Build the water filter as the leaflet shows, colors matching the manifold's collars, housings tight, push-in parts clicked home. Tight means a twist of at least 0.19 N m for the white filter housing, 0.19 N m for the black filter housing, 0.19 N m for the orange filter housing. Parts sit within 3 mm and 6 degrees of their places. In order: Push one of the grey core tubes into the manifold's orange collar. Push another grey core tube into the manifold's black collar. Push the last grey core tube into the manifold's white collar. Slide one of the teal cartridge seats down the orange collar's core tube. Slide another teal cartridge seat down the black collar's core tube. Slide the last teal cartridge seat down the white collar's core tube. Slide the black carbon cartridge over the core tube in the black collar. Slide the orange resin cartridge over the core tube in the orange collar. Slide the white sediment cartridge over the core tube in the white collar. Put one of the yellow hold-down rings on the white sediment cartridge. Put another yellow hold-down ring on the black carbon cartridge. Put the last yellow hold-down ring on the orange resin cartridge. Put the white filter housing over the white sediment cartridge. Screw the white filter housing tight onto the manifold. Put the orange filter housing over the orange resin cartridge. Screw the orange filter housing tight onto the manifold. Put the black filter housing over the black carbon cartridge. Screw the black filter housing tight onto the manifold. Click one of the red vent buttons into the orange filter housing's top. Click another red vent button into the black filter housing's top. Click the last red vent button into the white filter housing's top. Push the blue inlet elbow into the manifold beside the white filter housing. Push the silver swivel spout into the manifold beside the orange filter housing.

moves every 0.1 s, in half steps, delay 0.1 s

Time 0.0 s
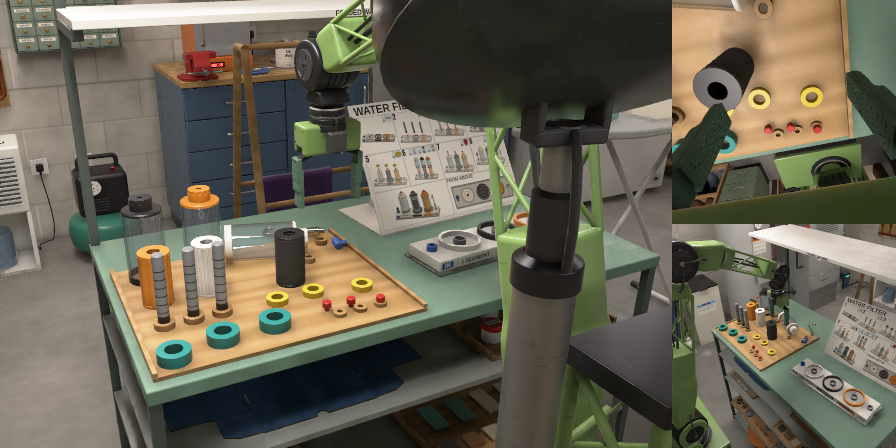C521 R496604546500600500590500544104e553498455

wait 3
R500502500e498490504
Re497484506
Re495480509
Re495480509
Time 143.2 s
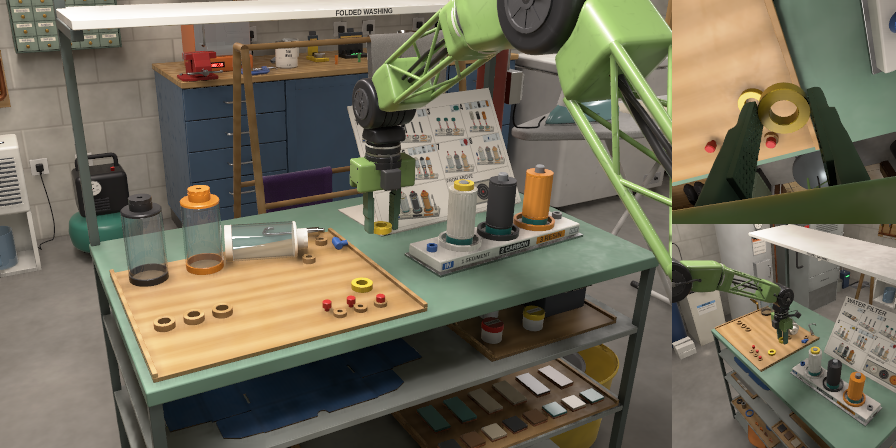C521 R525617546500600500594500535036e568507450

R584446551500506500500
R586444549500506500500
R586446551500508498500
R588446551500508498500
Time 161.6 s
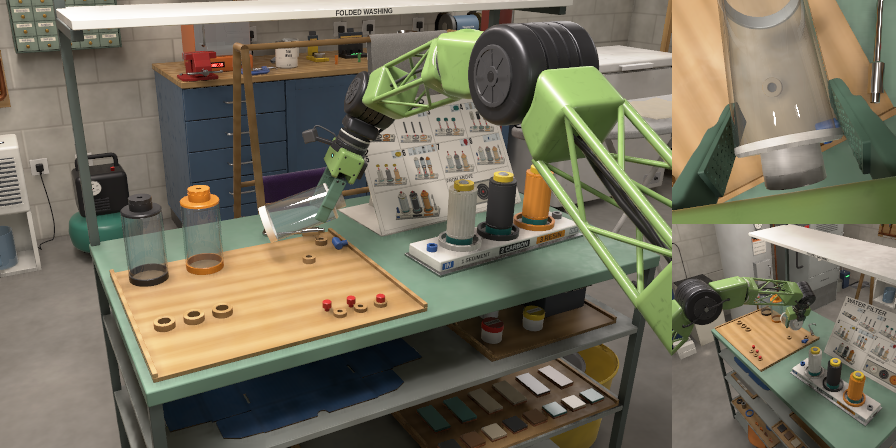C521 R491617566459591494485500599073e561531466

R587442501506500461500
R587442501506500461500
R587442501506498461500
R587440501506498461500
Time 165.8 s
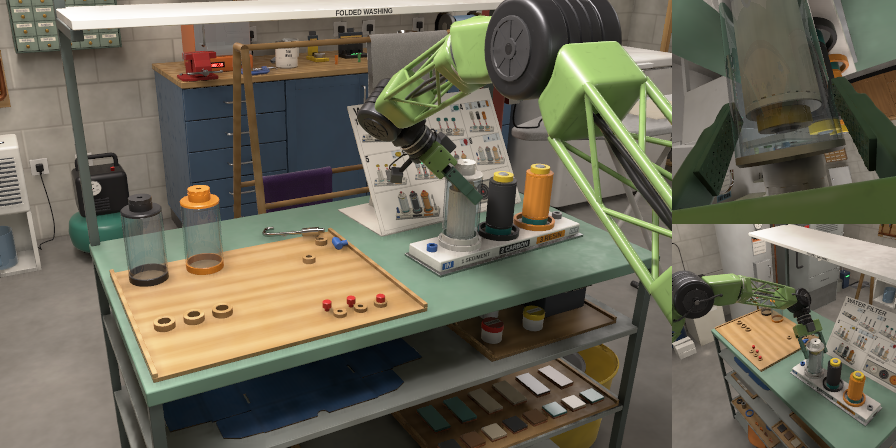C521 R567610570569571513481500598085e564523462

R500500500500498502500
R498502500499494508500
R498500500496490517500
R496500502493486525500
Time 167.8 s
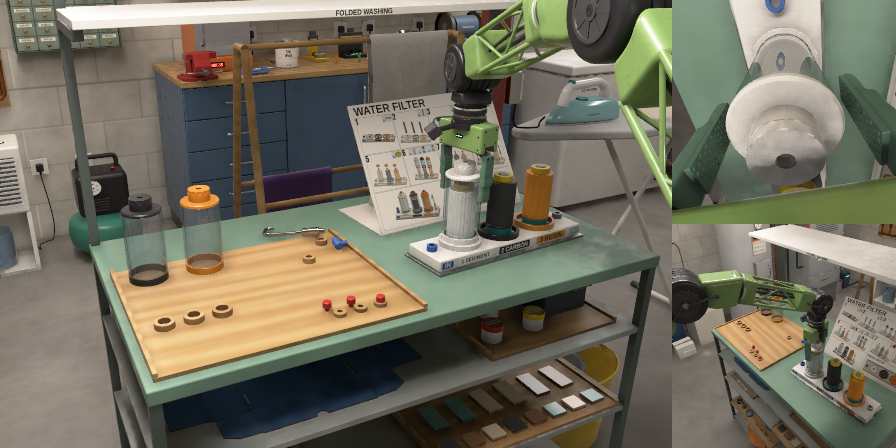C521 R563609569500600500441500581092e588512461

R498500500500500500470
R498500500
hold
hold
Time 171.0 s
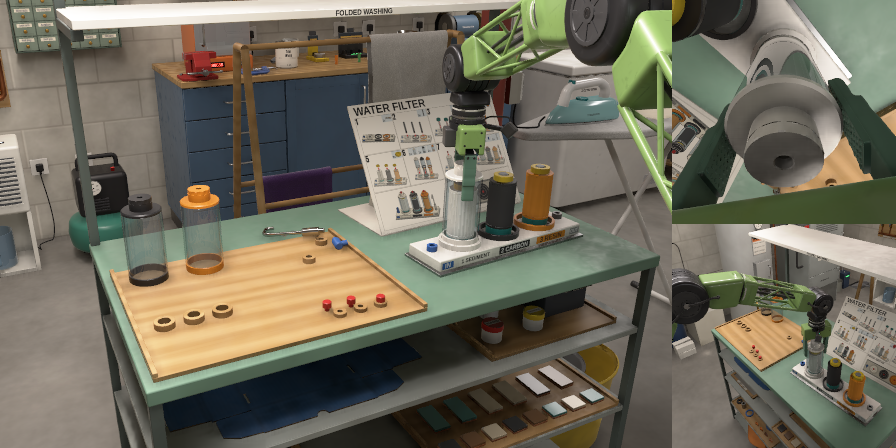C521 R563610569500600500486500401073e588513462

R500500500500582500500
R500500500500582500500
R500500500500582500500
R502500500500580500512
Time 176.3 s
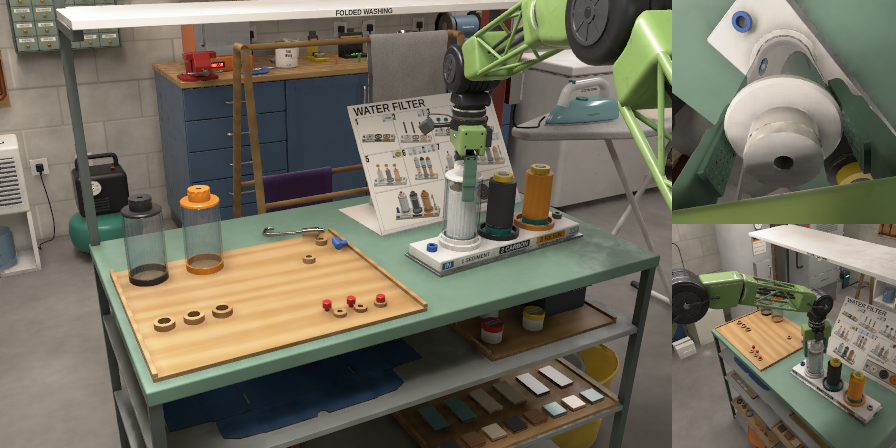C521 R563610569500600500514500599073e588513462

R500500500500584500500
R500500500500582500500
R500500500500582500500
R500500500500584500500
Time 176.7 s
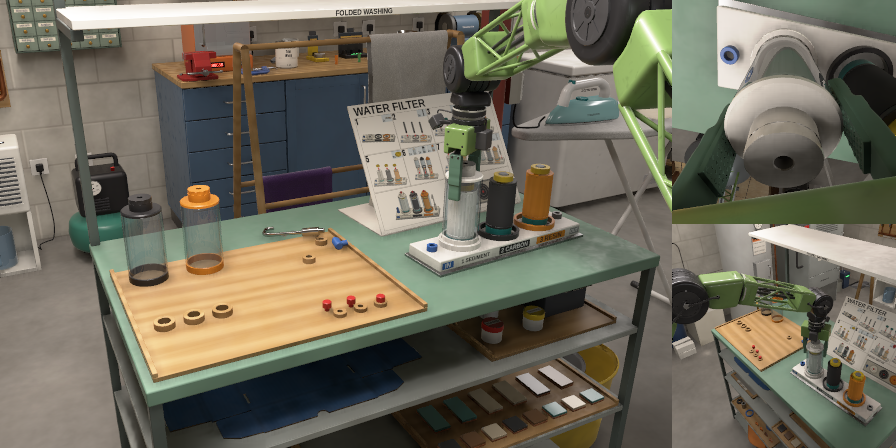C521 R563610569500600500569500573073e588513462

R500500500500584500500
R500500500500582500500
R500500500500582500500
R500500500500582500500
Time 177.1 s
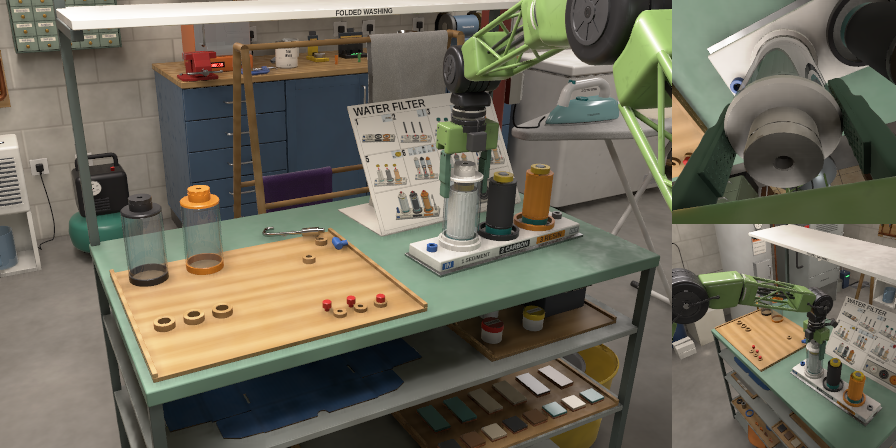C521 R563610569500600500598500519073e588513462

R500500500500584500500
R500500500500584500500
R500500500500582500500
R500500500500582500500
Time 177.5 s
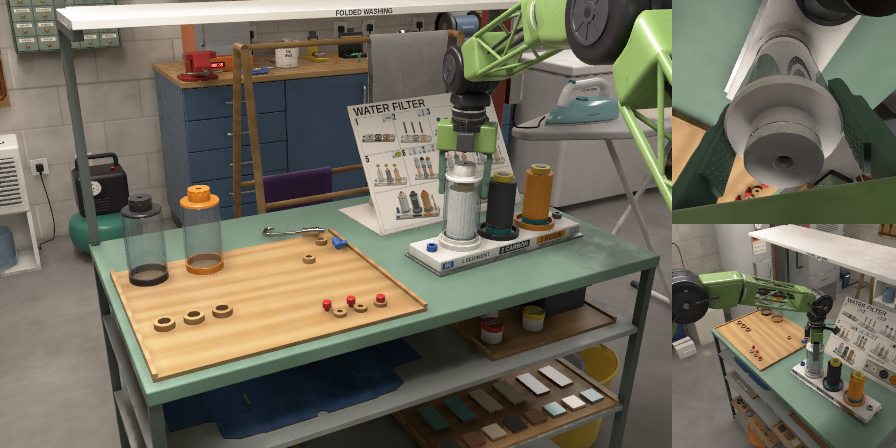C521 R563610569500600500591500459073e588513462

R500500500500584500500
R500500500500584500500
R500500500500582500500
R500500500500582500500
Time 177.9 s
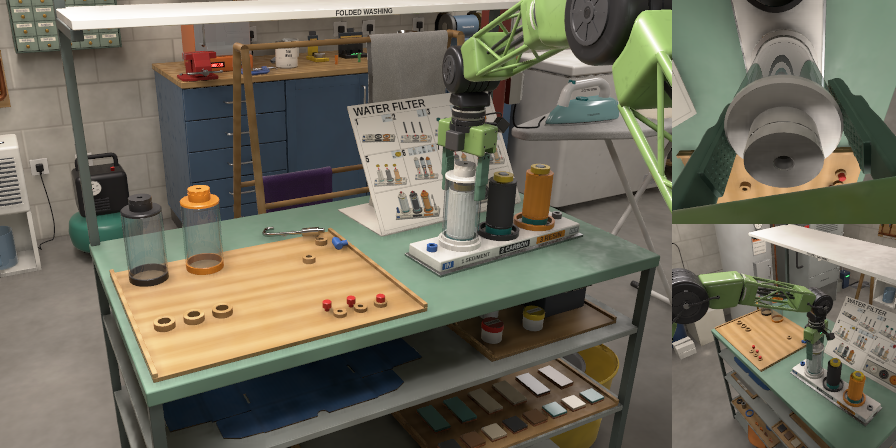C521 R563611569500600500556500417073e588513462

R500500500500584500500
R500500500500584500500
R500500500500582500500
R500500500500582500500
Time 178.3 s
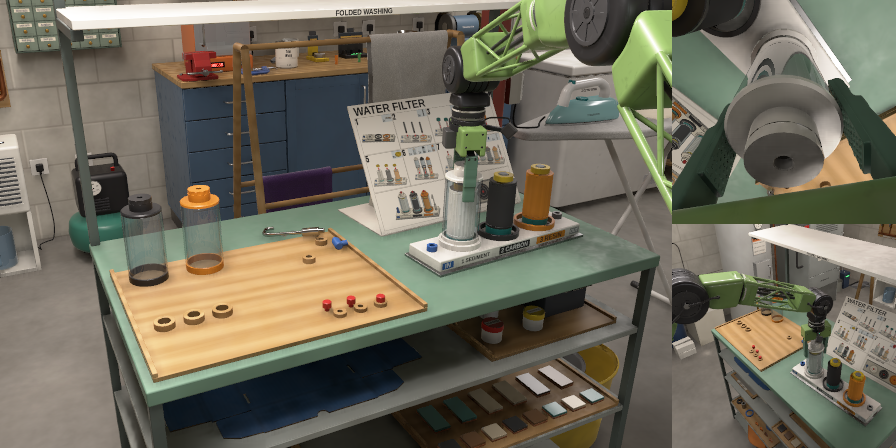C521 R563611569500600500498500400073e588513462

R500500500500584500500
R500500500500584500500
R500500500500582500500
R500500500500576500512
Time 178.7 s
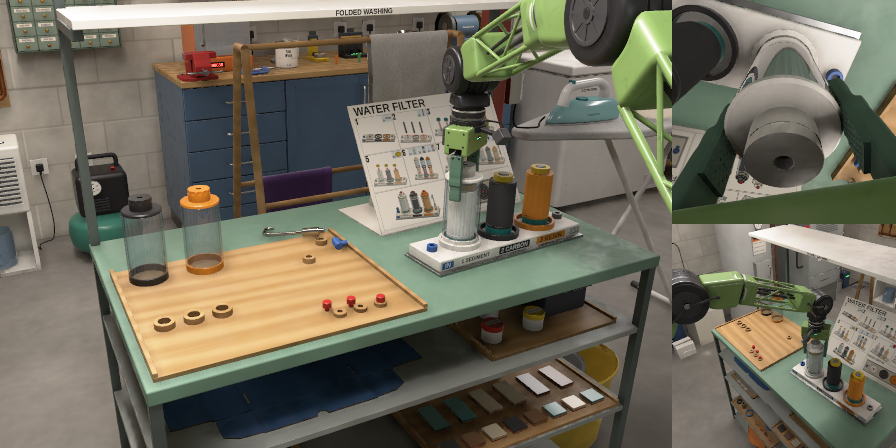C521 R563611569500600500440500420073e588513462

R500500500500548500500
R500500500500518500500
hold
R500500500500494500500
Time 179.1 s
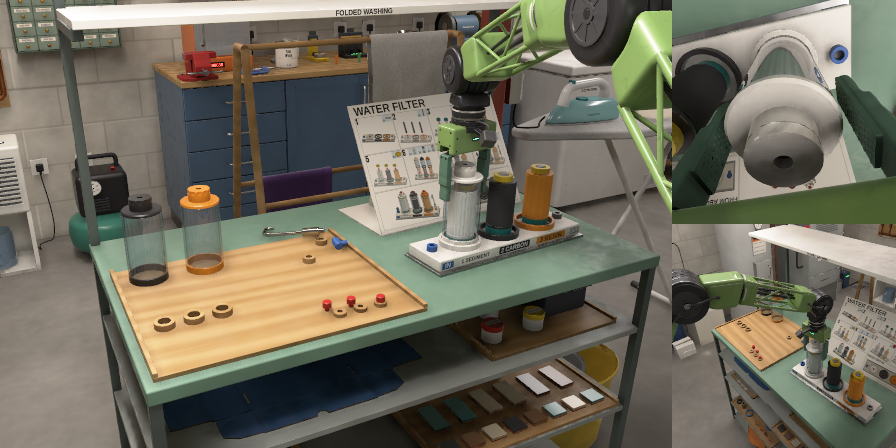C521 R563611569500600500415500447085e588513462

R500500500500466500500
R500500500500434500500
R500500500500420500500
R500500500500416500500
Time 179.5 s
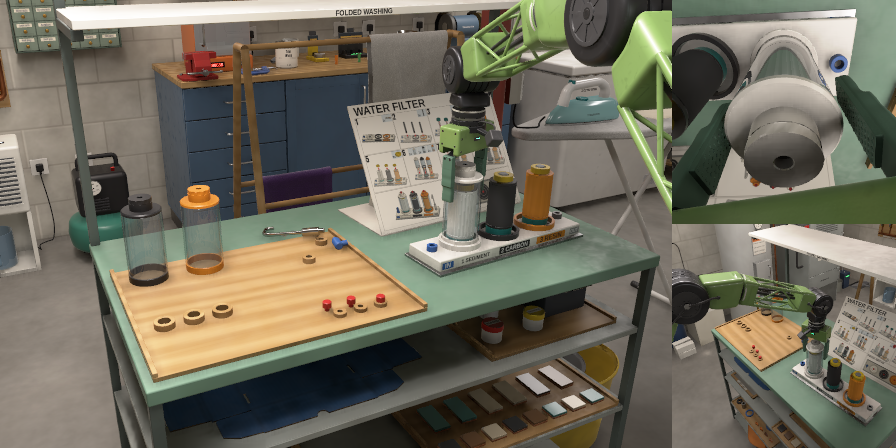C521 R563611569500600500437500423085e588513462

R500500500500416500500
R500500500500418500500
R500500500500418500500
R500500500500418500500
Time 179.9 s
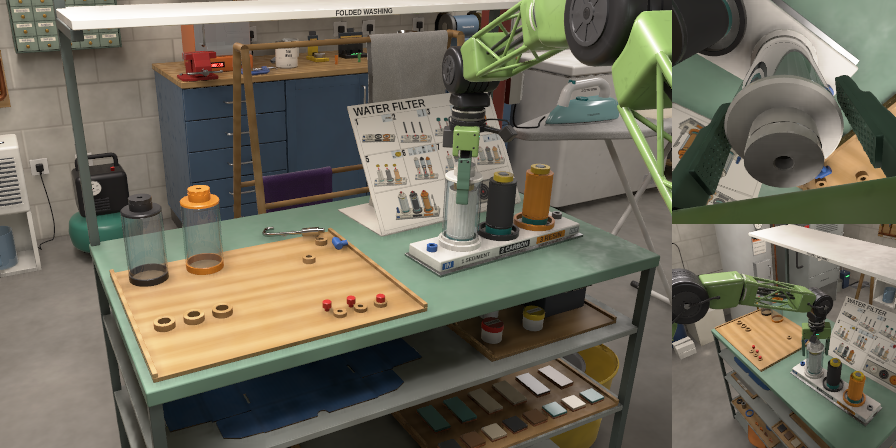C521 R563611569500600500493500400085e588513462

R500500500500416500500
R500500500500416500500
R500500500500418500500
R500500500498418500500
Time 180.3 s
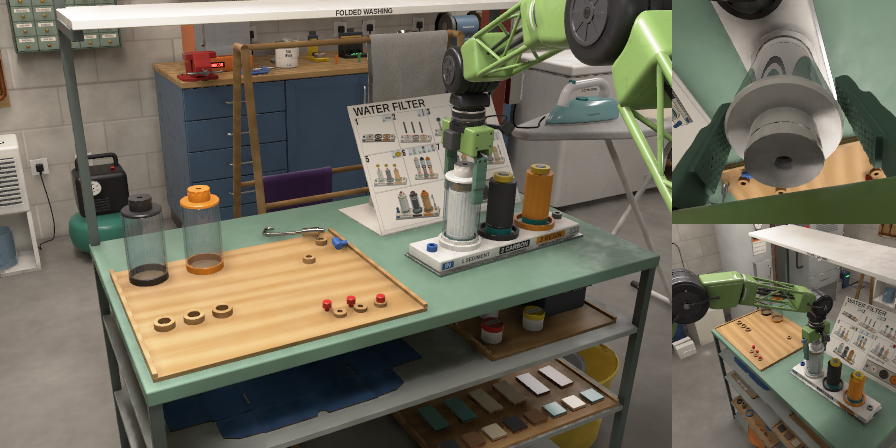C521 R563611569500600500546500411085e588513462

R500500500498418500500
R500500500500418500500
R500500500500416500500
R500500500500416500500
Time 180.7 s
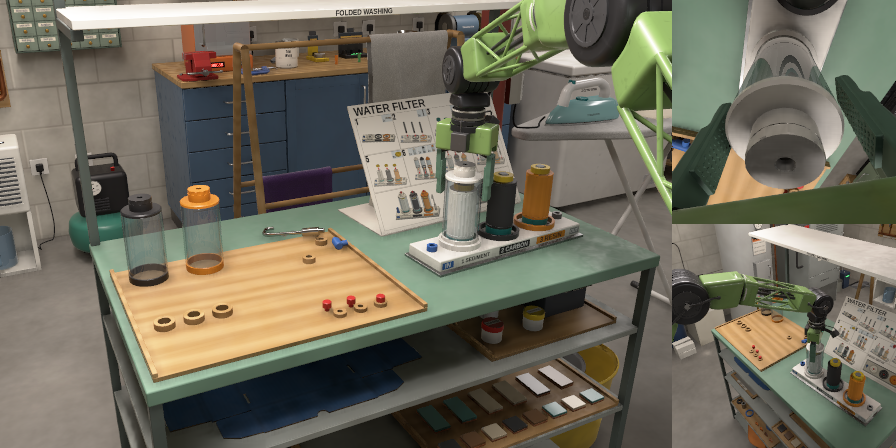C521 R563611569500600500589500454085e588513462

R500500500500418500500
R500498500500418500500
R500500500500418500500
R500502500500418500500
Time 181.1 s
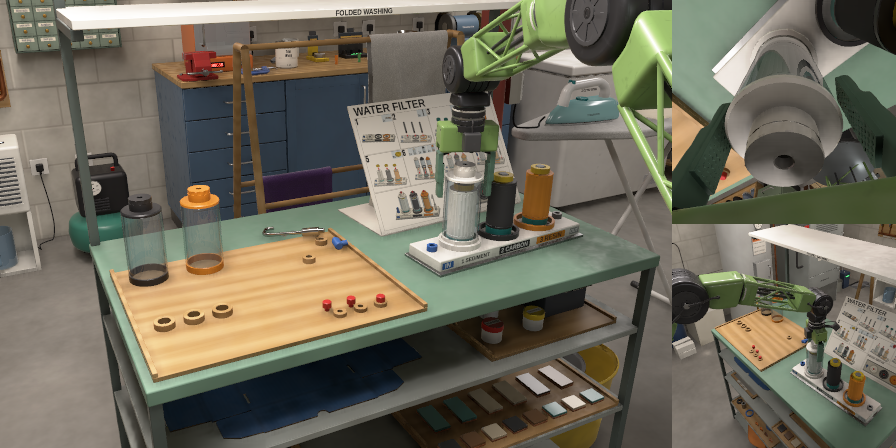C521 R563610569500600500599500514085e588513462

R500500500500416500500
R500500500500416500500
R500500500500418500500
R500498500500418500500
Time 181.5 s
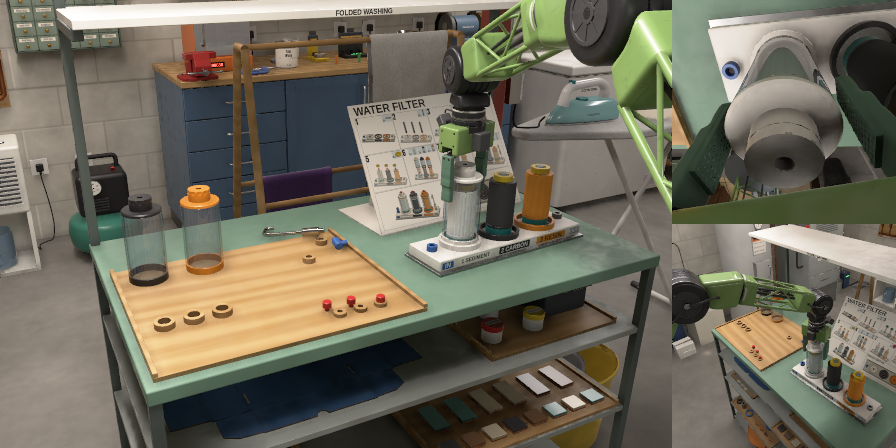C521 R563611569500600500572500569085e588513462

R500500500500418500500
R500500500500418500500
R500500500500416500500
R500500500500416500500
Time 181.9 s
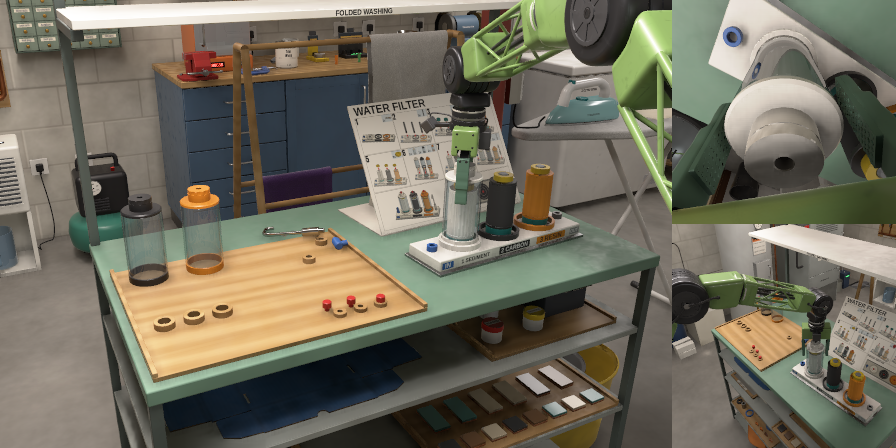C521 R563611569500600500512500599085e588513462

R500500500500418500500
R500500500500424500500
R500500500500452500500
R500500500500482500500
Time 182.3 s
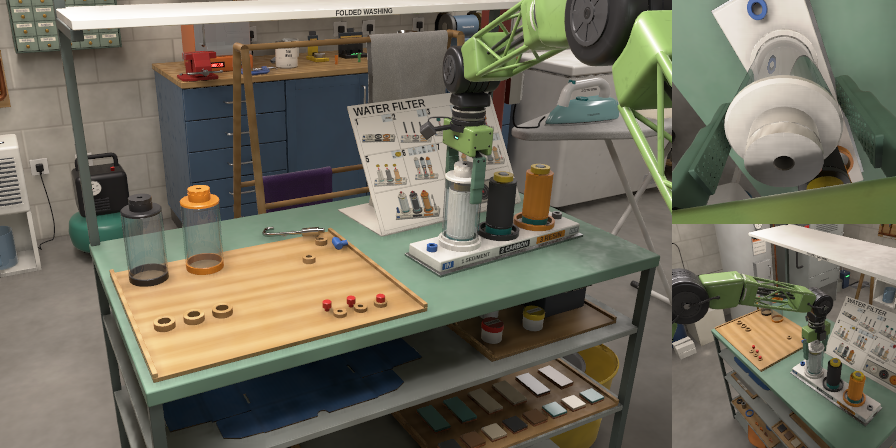C521 R563611569500600500456500590085e588513462

hold
R500500500500500500476
hold
hold
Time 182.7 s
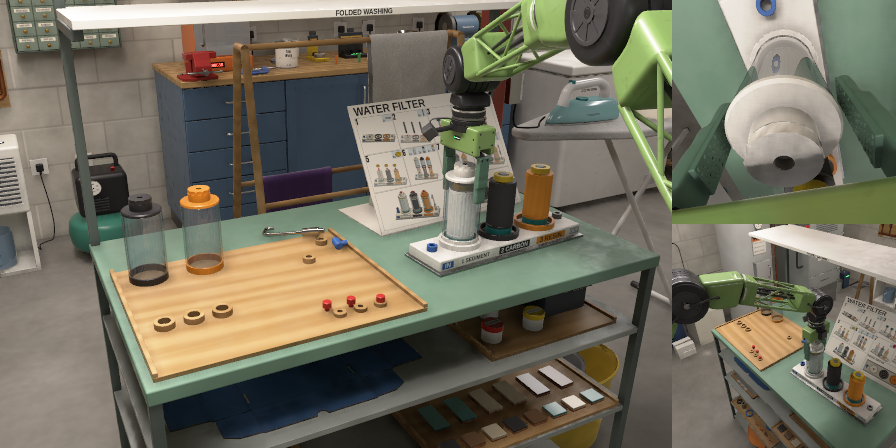C521 R563611569500600500453500588085e588513462

hold
hold
hold
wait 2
R500500500500536500500
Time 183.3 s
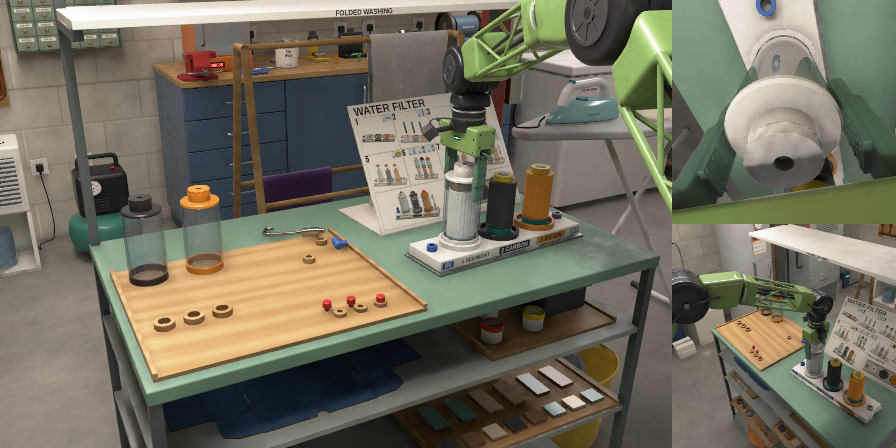C521 R563611569500600500453500588073e588513462

R500500500500570500500
R500500500500582500500
R500500500500582500500
R500500500500582500500
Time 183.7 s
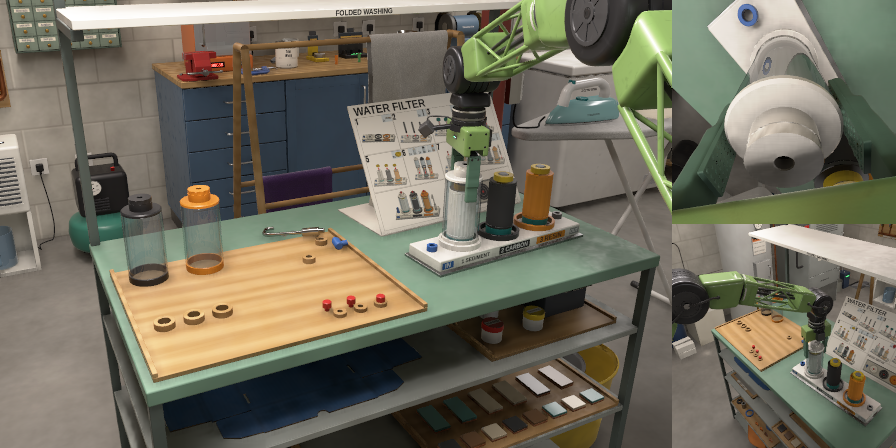C521 R563611569500600500499500600073e588513462

R500500500500582500500
R500500500500584500500
R500500500500584500500
R500500500500582500500
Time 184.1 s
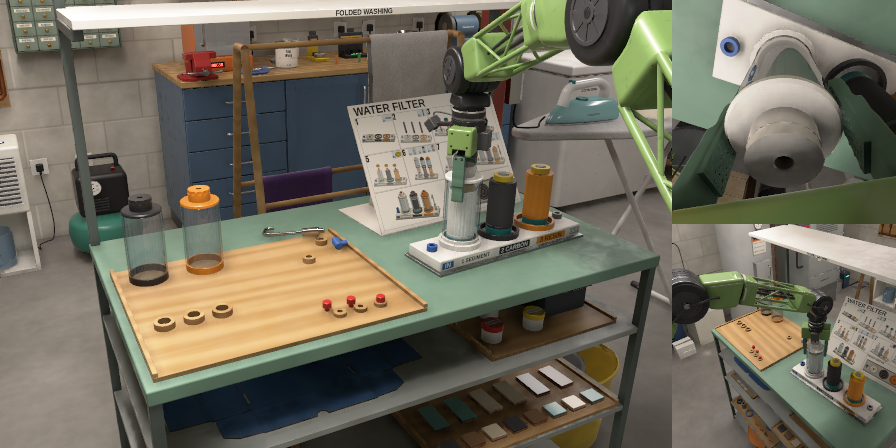C521 R563611569500600500551500586073e588513462

R500500500500582500500
R500500500500584500500
R500500500500584500500
R500500500500582500500
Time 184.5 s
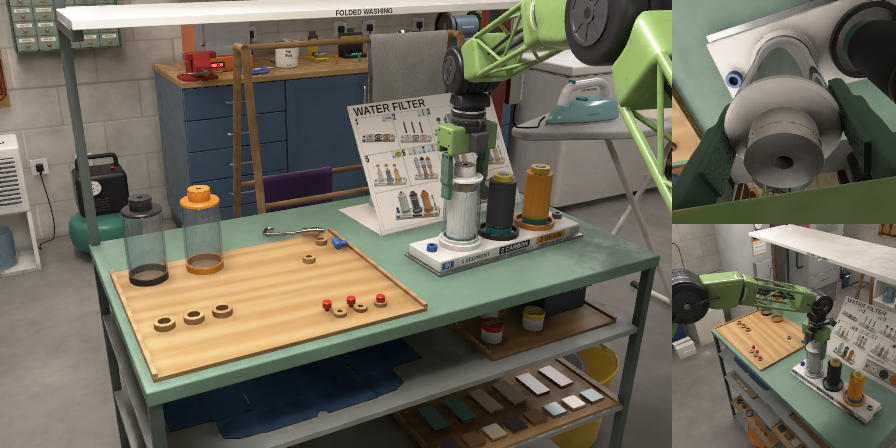C521 R563611569500600500594500534073e588513462

R500500500500582500500
R500500500500582500500
R500500500500582500500
R500500500500584500500
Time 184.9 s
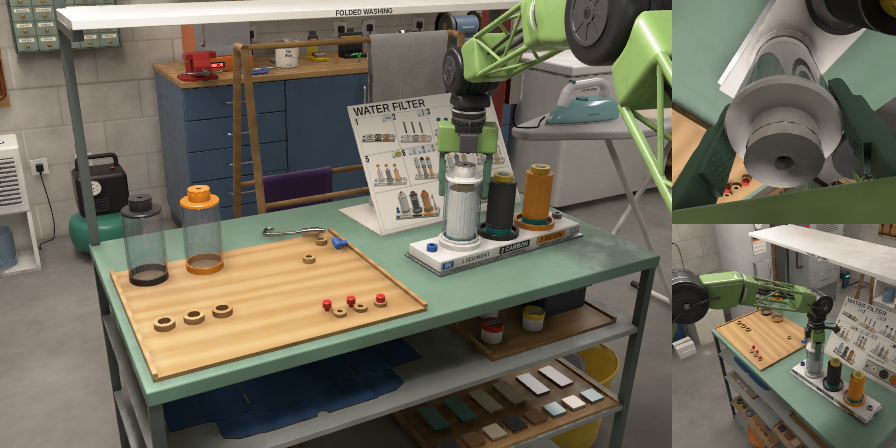C521 R563611569500600500596500473073e588513462

R500500500500584500500
R500500500500582500500
R500500500500582500500
R500500500500584500500
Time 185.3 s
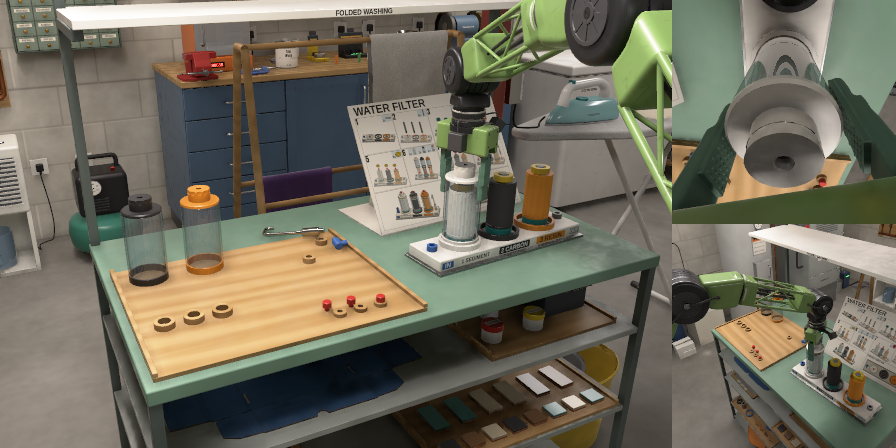C521 R563611569500600500563500422073e588513462

R500500500500584500500
R500500500500582500500
R500500500500582500500
R500500500500582500500
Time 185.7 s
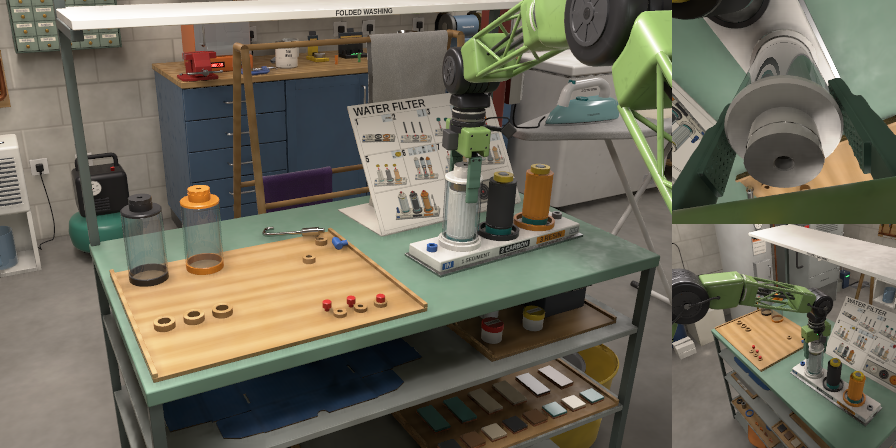C521 R563611569500600500506500400073e588513462

R500500500500584500500
R500500500500584500500
R500500500500582500500
R500500500500582500500
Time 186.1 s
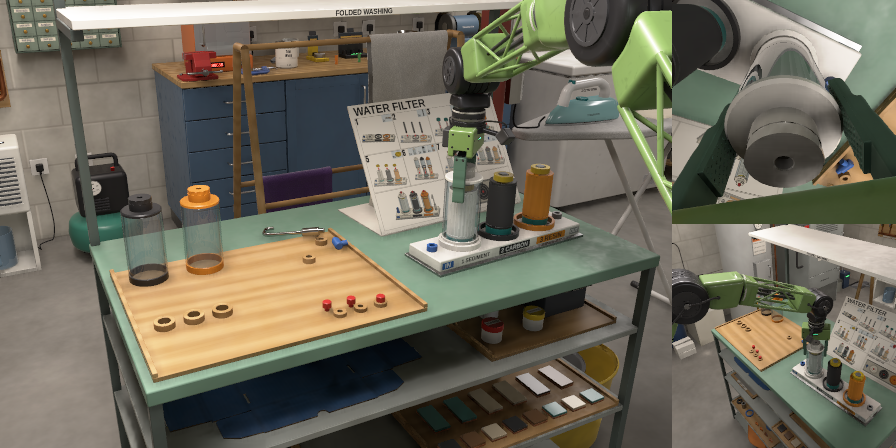C521 R563611569500600500454500411073e588513462

R500500500500578500512
R500500500500548500500
R500500500500518500500
hold
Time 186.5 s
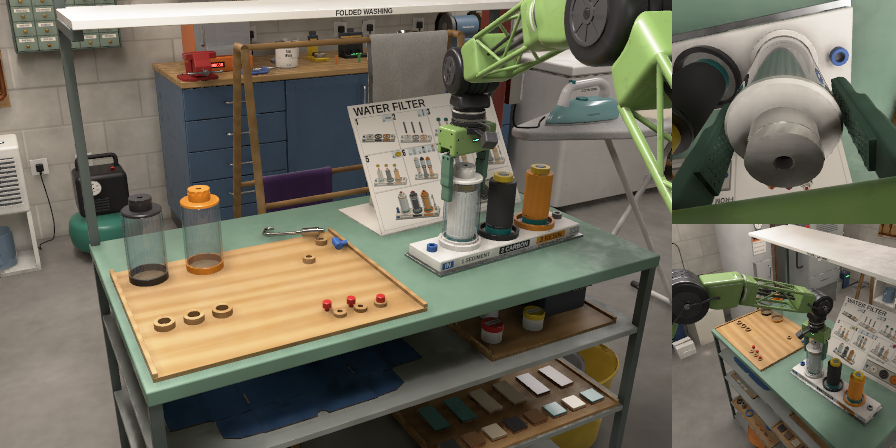C521 R563611569500600500416500445084e588513462

R500500500500494500500
R500500500500464500500
R500500500500434500500
R500500500500420500500
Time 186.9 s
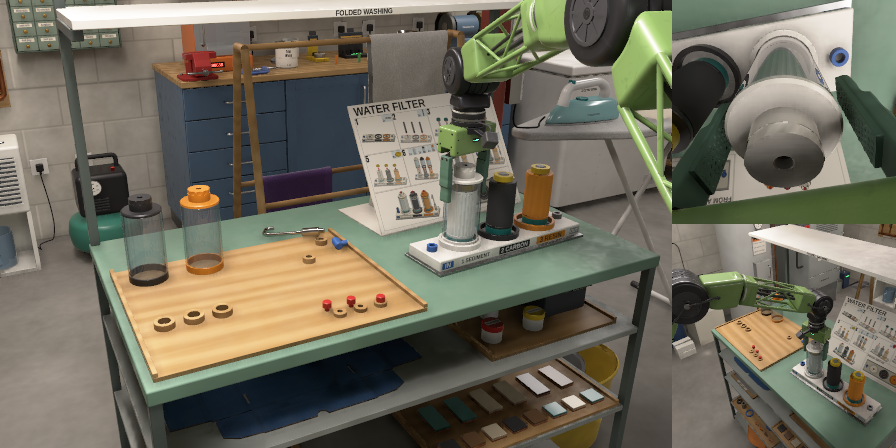C521 R563611569500600500426500433085e588513462

R500500500500418500500
R500500500500418500500
R500500500500418500500
R500500500500418500500
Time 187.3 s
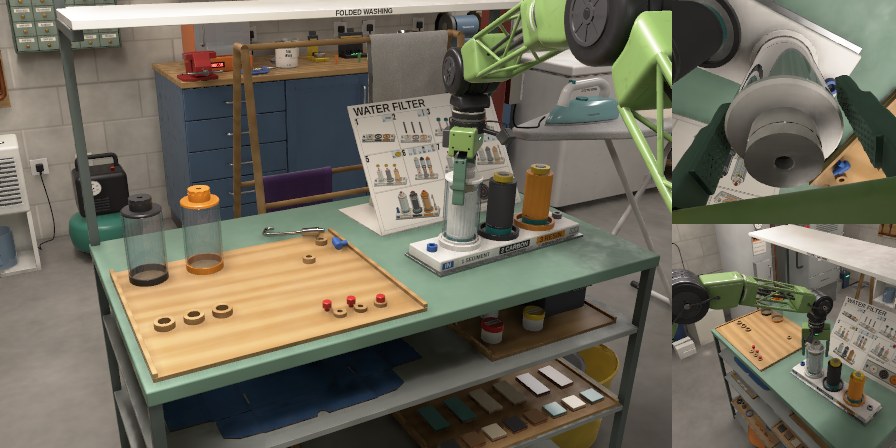C521 R563611569500600500478500402085e588513462

R500500500500418500500
R500500500500418500500
R500500500500418500500
R500500500500418500500
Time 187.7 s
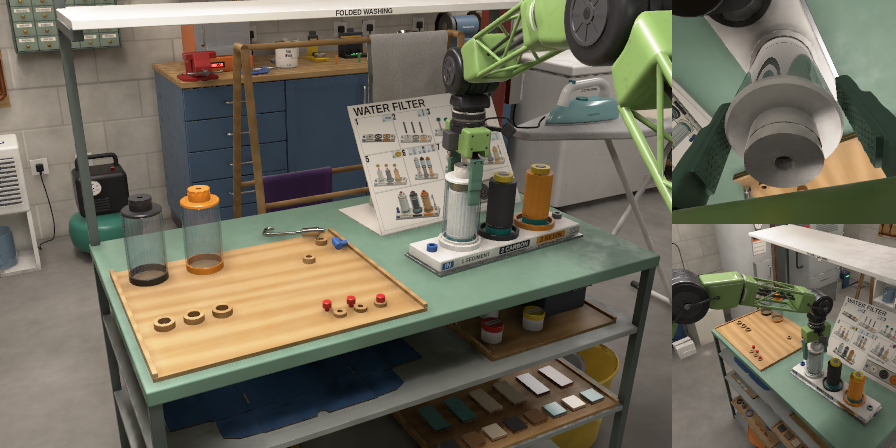C521 R563611569500600500531500405085e588513462

R500500500500418500500
R500500500500418500500
R500500500500418500500
R500500500500418500500
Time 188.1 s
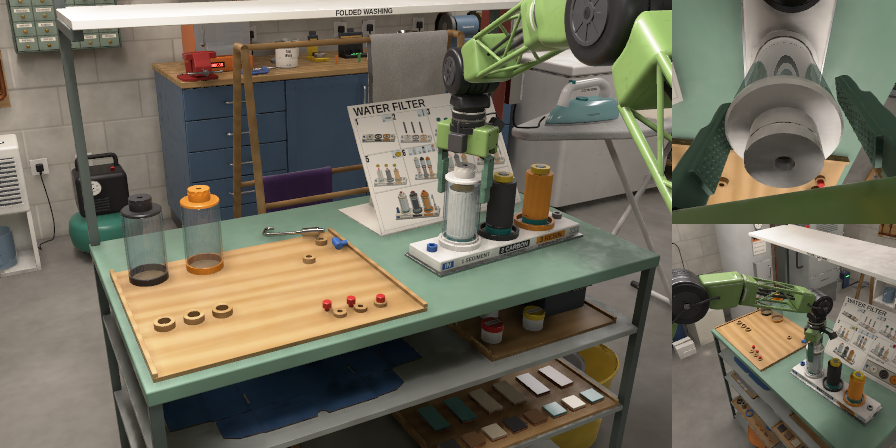C521 R563611569500600500584500446085e588513462

R500500500500418500500
R500500500500418500500
R500500500500418500500
R500500500500418500500
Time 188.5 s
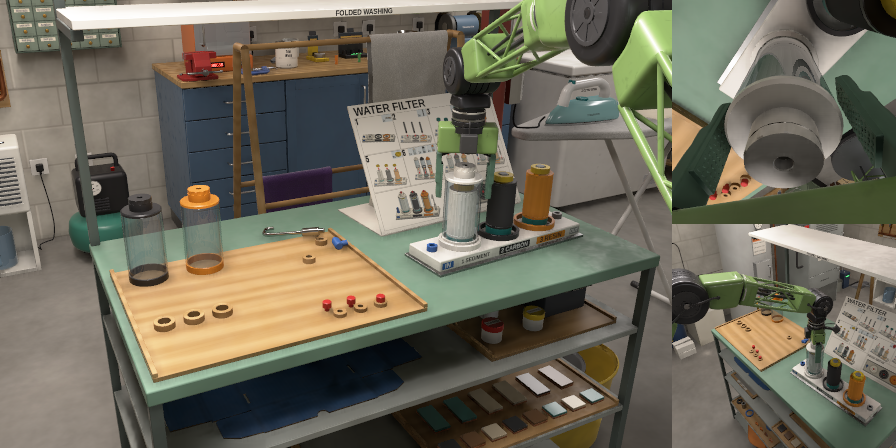C521 R563611569500600500600500497085e588513462

R500500500500418500500
R500500500500416498500
R500500500500416498500
R500500500500418500500
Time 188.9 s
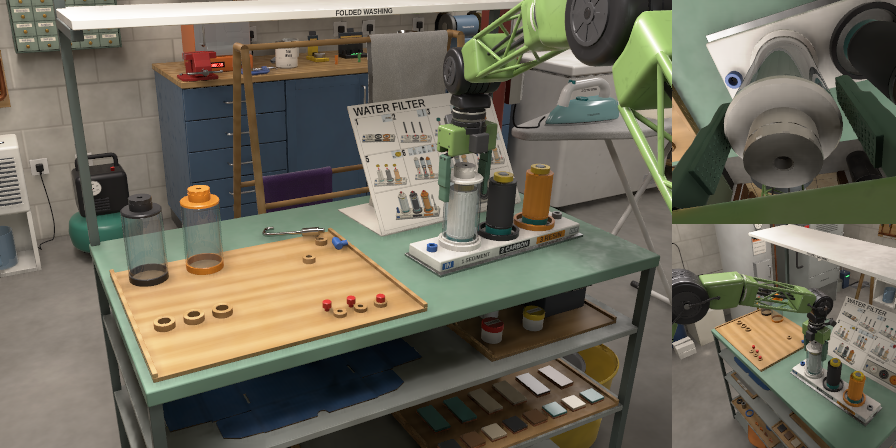C521 R563611569500600500579500562085e588513462

R502500500500418500500
R500500500500418500500
R498500500500418500500
R500500500500418500500
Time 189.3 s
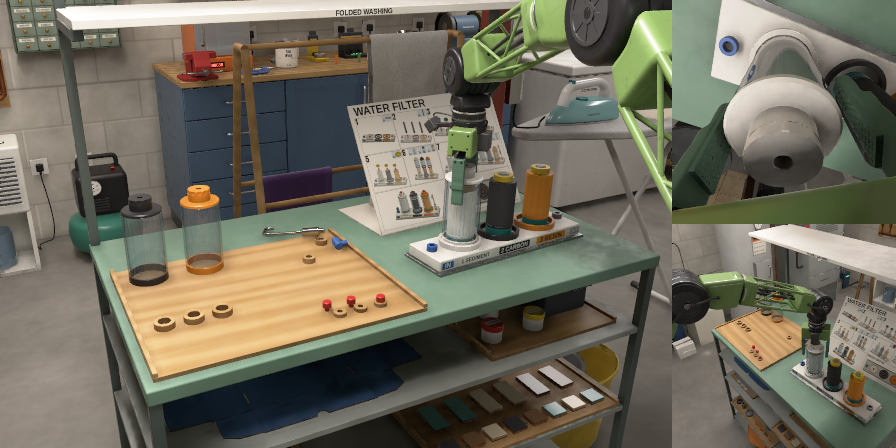C521 R563611569500600500536500593085e588513462

R500500500500418500500
R500500500500418500500
R500500500500418500500
R500500500500418500500
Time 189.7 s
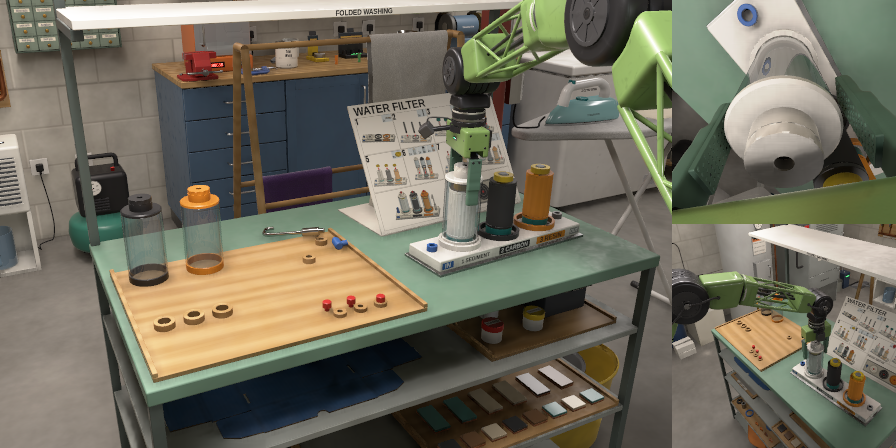C521 R563611569500600500468500595085e588513462

R500500500500418500500
R500500500500418500500
R500500500500428500500
R500500500500458500500
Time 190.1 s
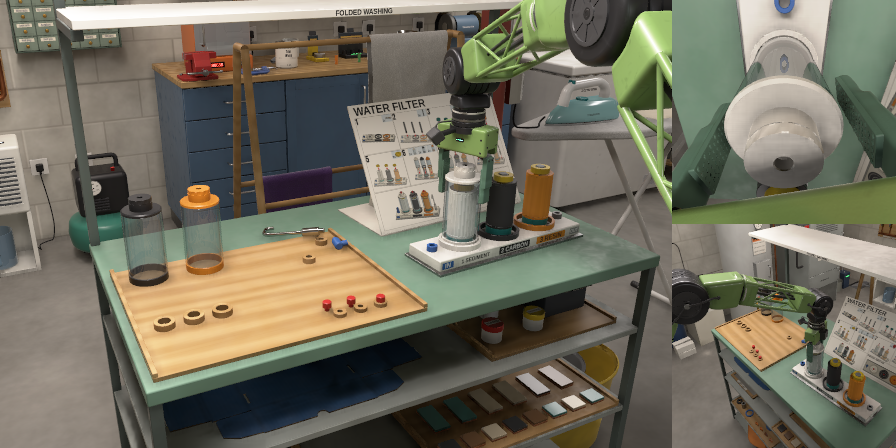C521 R563611569500600500420500560085e588513462

hold
hold
R500500500500502500476
hold
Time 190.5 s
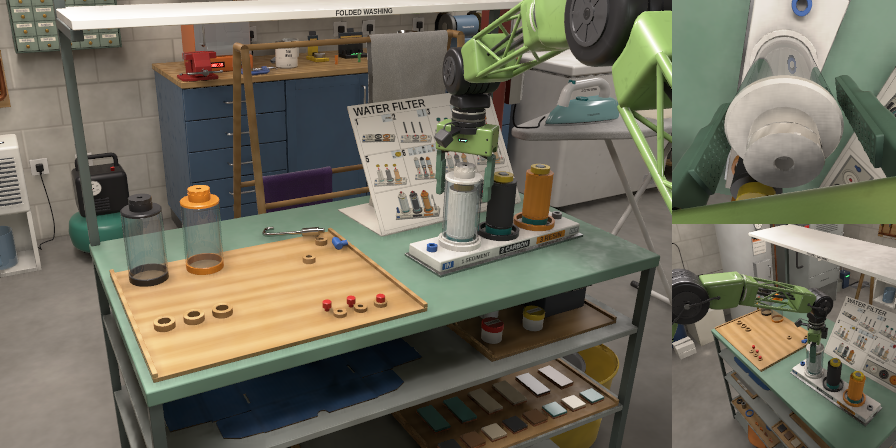C521 R563611569500600500413500550085e588513462

R500500500500500500500
hold
hold
hold
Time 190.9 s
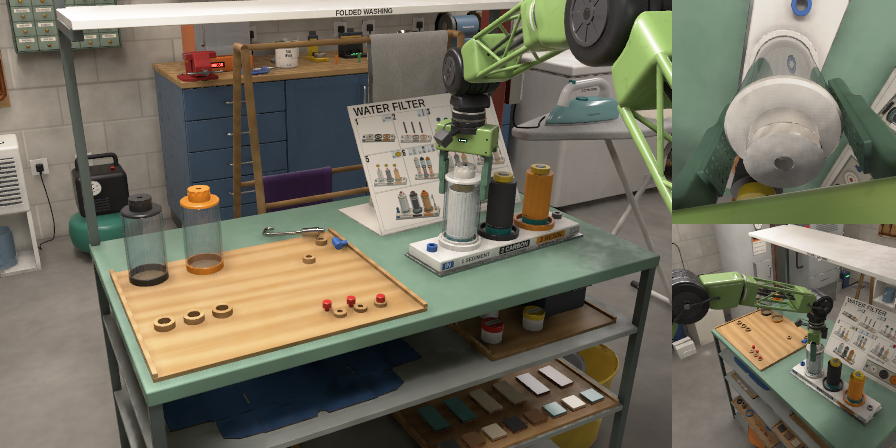C521 R563611569500600500414500550073e588513462

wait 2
R500500500500534500500
R500500500500568500500
R500500500500582500500
R500500500500584500500
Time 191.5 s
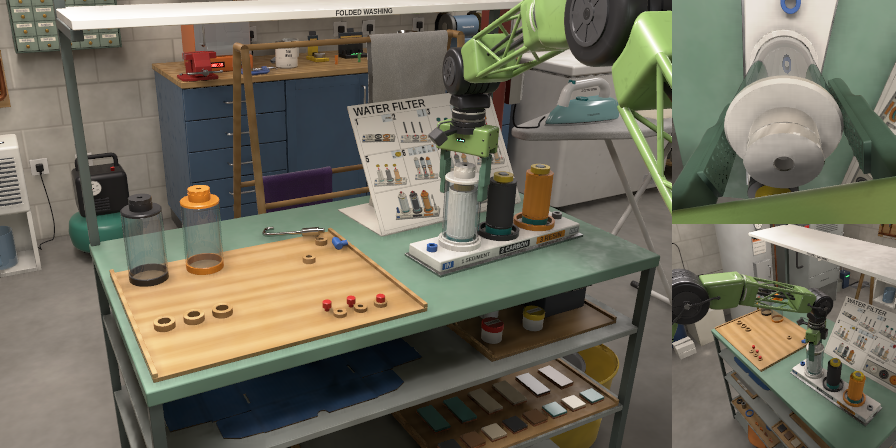C521 R563611569500600500434500575073e588513462

R500500500500584500500
R500500500500582500500
R500500500500582500500
R500500500500584500500
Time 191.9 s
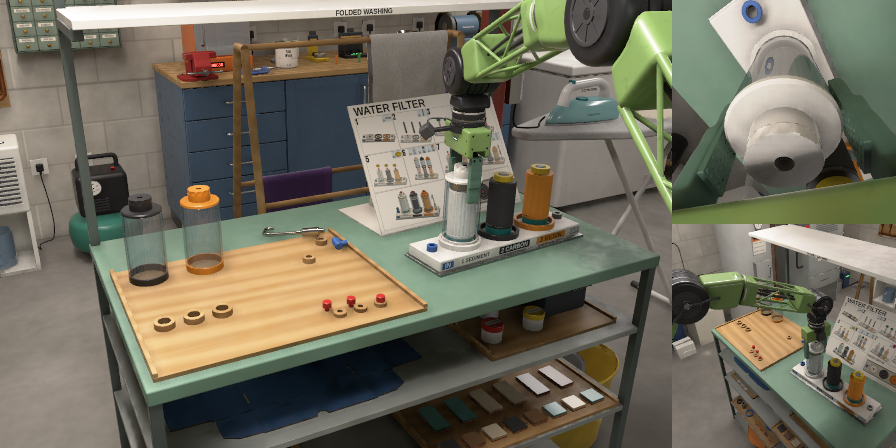C521 R563611569500600500490500599073e588513462

R500500500500584500500
R500500500500582500500
R500500500500582500500
R500500500500582500500
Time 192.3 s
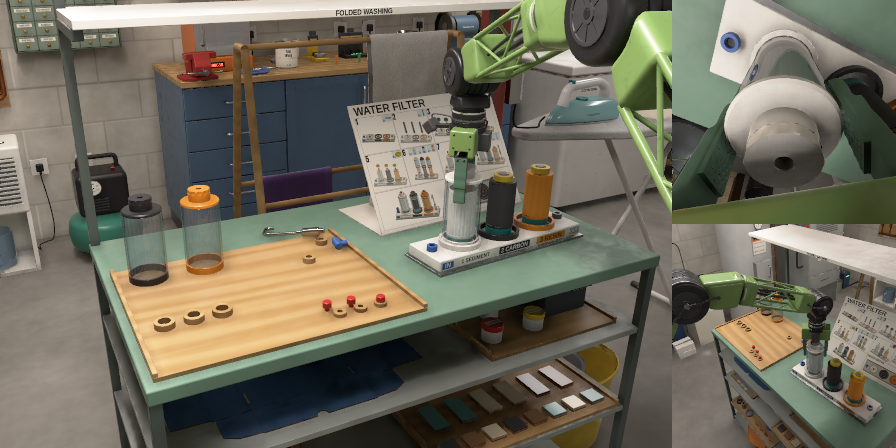C521 R563611569500600500543500590073e588513462

R500500500500584500500
R500500500500584500500
R500500500500582500500
R500500500500582500500
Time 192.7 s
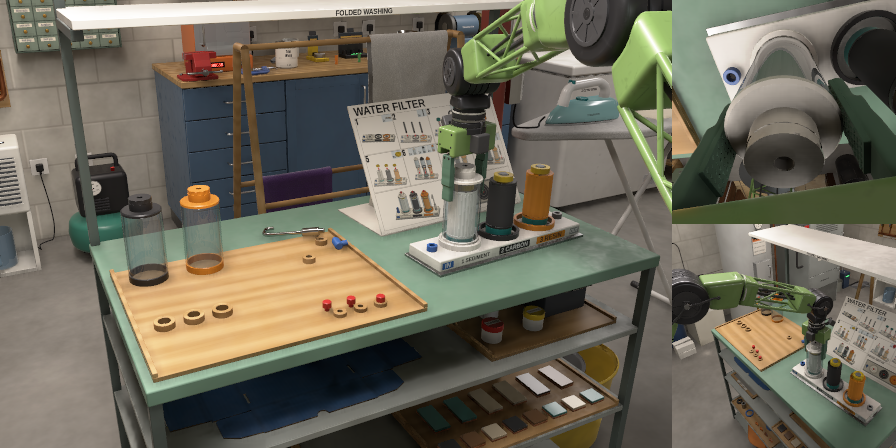C521 R563612569500600500587500549073e588513462

R500500500500584500500
R500500500500584500500
R500500500500582500500
R500500500500582500500
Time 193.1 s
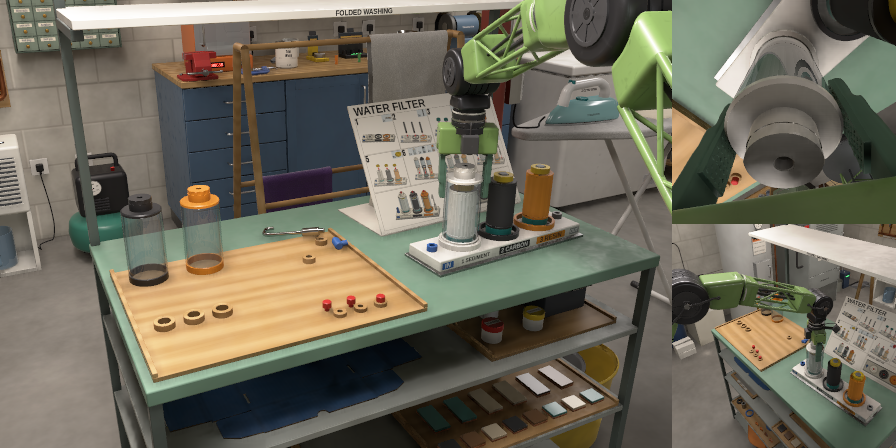C521 R563612569500600500599500489073e588513462

R500500500500582500500
R500500500500584500500
R500500500500584500500
R500500500500582500500
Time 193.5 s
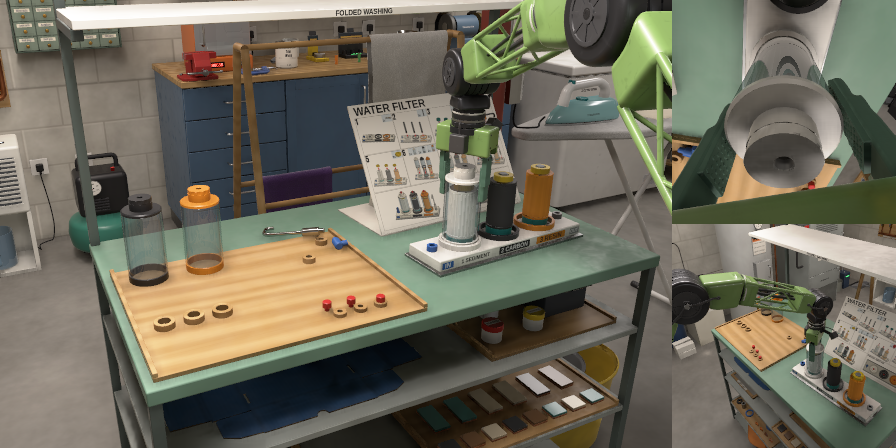C521 R563612569500600500569500428073e588513462

R500500500500582500500
R500500500500584500500
R500500500500584500500
R500500500500582500500
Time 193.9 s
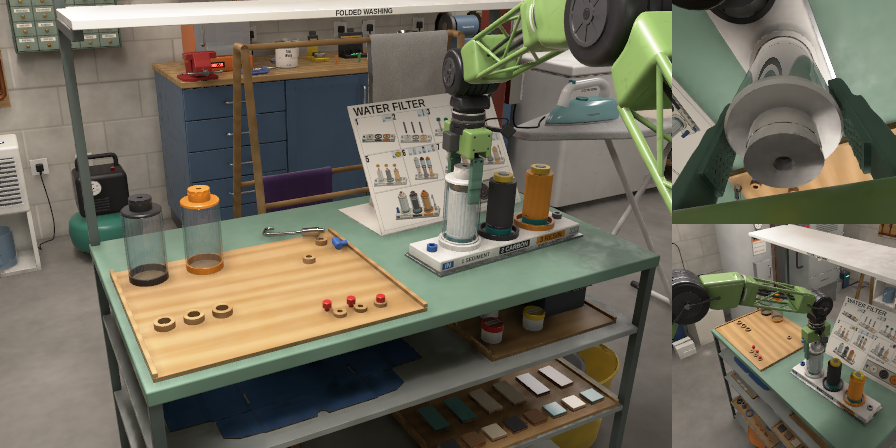C521 R563612569500600500515500401073e588513462

R500500500500582500500
R500500500500578500500
R500500500500554500500
R500500500500530500500
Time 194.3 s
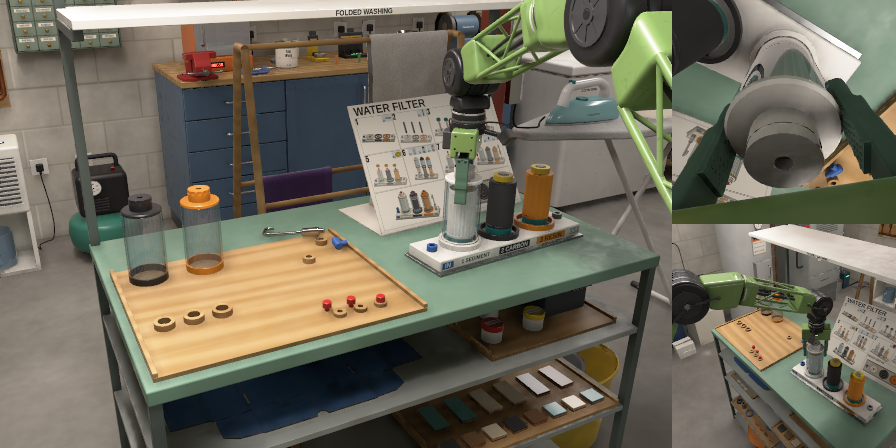C521 R563612569500600500463500407073e588513462

R500500500500518500500
R500500500500514500500
R500500500500514500500
R500500500500516500500
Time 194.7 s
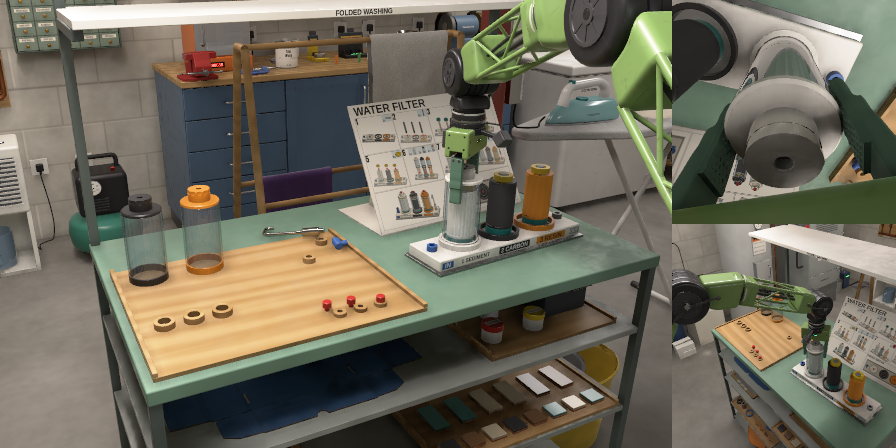C521 R563612569500600500448500415073e588513462

R500500500500516500500
R500500500500514500500
R500500500500514500500
R500500500500516500500
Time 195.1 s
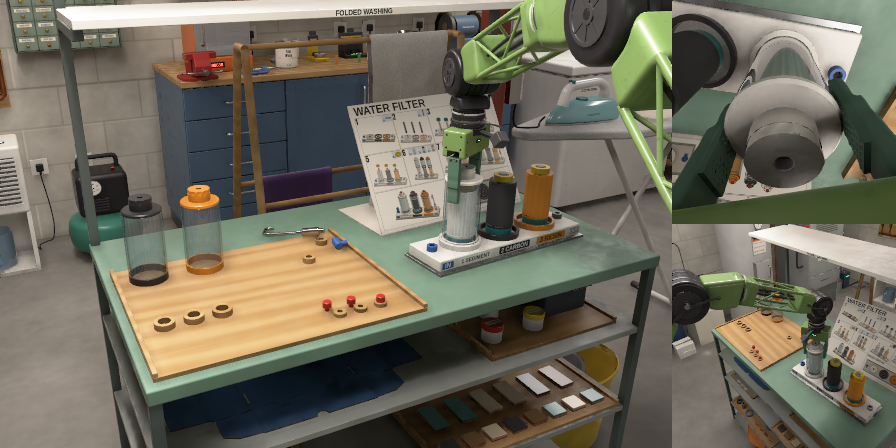C521 R563612569500600500438500421073e588513462

R500500500500516500500
R500500500500516500500
R500500500500516500500
R500500500500516500500
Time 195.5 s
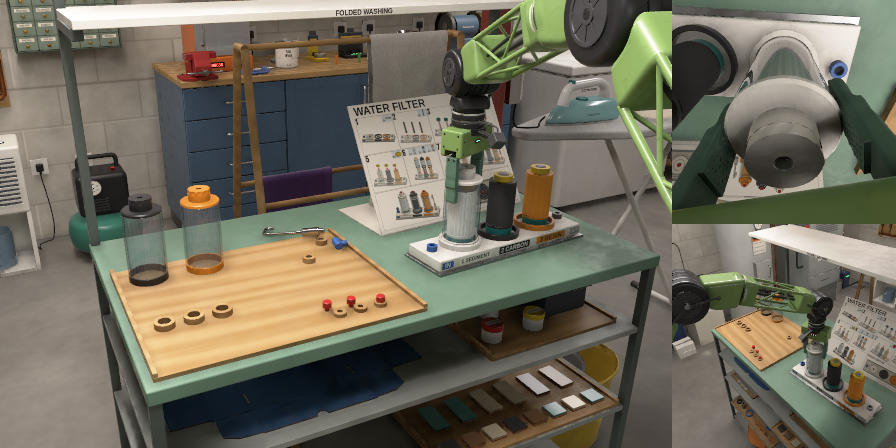C521 R563612569500600500431500427073e588513462

R500500500500512500500
R500500500500510500500
R500500500500508500500
R500500500500506500500
